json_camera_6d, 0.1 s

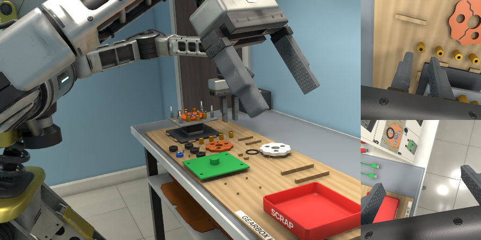R 115 -32 410, 47 87 -15, -68 25 -69, 110. L 151 -9 1117, 8 96 26, -93 17 -33, 24. Base. Camera 378, -8 -96 -27
{"right": {"position": [0.115, -0.032, 0.410], "rotation": [0.561, -0.427, -0.709, -0.680, 0.251, -0.689], "gripper": 0.110}, "left": {"position": [0.151, -0.009, 1.117], "rotation": [0.363, 0.220, -0.906, -0.929, 0.168, -0.331], "gripper": 0.024}, "base": [0.000, 0.000, 0.000]}

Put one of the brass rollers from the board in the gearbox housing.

{"right": {"position": [0.115, -0.032, 0.410], "rotation": [0.563, -0.426, -0.708, -0.679, 0.251, -0.690], "gripper": 0.110}, "left": {"position": [0.152, 0.009, 1.122], "rotation": [0.362, 0.220, -0.906, -0.929, 0.168, -0.331], "gripper": 0.024}, "base": [0.000, 0.000, 0.000]}
